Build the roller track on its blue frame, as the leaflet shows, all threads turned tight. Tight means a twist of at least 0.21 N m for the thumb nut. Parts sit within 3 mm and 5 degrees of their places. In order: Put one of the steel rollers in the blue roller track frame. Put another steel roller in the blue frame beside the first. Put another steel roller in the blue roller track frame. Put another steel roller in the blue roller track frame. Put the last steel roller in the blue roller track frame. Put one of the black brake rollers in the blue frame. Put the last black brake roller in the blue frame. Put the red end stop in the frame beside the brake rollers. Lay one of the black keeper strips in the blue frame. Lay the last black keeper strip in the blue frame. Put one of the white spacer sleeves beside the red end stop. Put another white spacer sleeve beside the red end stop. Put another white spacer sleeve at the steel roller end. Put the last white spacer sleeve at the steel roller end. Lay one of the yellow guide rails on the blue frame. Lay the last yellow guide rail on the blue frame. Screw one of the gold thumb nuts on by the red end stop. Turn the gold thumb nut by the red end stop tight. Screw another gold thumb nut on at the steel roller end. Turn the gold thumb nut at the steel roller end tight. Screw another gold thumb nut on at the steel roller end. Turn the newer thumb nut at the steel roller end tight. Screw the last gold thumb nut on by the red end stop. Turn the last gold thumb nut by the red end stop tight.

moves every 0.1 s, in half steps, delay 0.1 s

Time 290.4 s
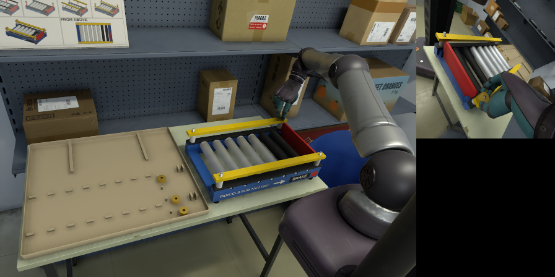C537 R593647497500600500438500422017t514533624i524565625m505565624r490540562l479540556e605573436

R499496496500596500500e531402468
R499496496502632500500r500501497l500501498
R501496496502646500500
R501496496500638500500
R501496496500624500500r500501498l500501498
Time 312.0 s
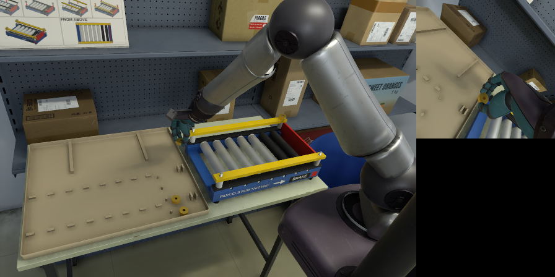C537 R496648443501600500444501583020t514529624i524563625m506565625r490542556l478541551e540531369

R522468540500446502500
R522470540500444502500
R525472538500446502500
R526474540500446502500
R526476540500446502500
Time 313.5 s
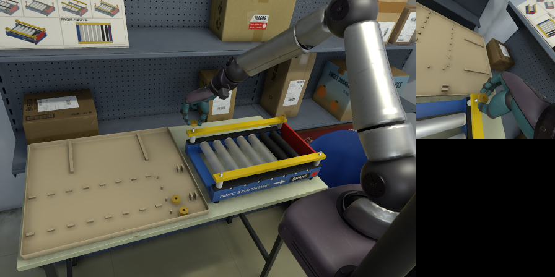C537 R505641460500600500401500517020t515529625i524563625m506565625r490543556l478542551e578531411

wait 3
R503502496
R505504495
R505506493
R505508493500500502500
R503508494
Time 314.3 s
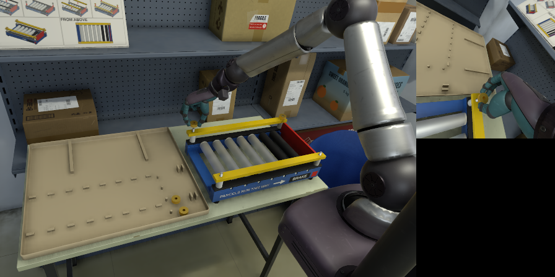C537 R505642460500600500401500517020t515529625i524563625m506565625r490543556l478542551e579532411

R503510496
R502510498
R502512500
R502512500
R502510500
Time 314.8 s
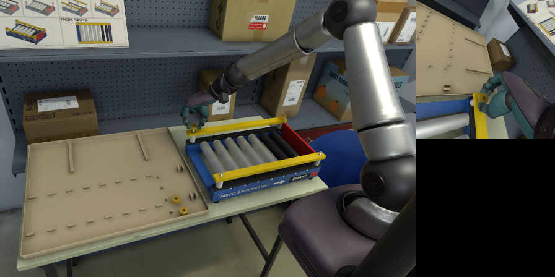C537 R505644459500600500401500517020t515529625i524563625m506565625r490543556l478542551e579533412

R502506498
hold
Rm499495498
hold
hold
R502500498500542500500
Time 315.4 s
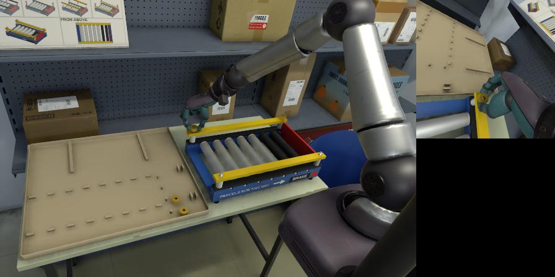C537 R505646459500600500401500517020t515529625i524563625m506564625r490543556l478542551e579534413

R502500498498584500500
R502500498500606500500
R502500498500604500500
R502500498500594500500
R504500499500588500500t504514496e352498368
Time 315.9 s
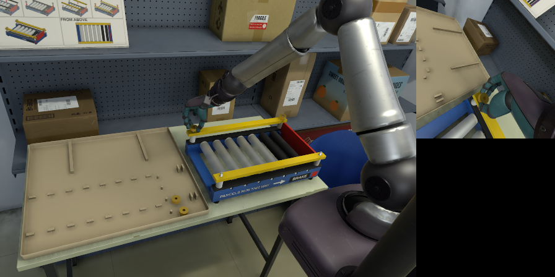C537 R505646459500600499422501562019t514530624i524563625m505565625r490543556l478542551e571529404

R504500499500586500500e337522350
R502500498502584498500e331550337
R502500498502582498500
R502500498502588498500
R502498500502598498500
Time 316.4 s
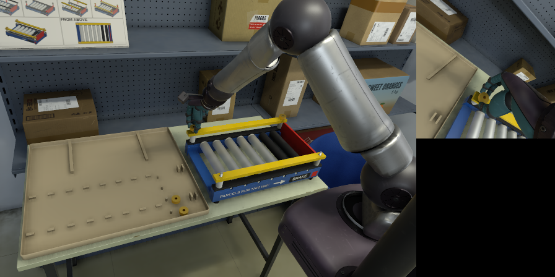C537 R506646459500600498461502592019t515530624i524564625m505565624r490543556l478542551e542532378

R500496498502608498500
R500496498502622498500
R500496498505634497500
R500498498503642496500
R502498498503648496500
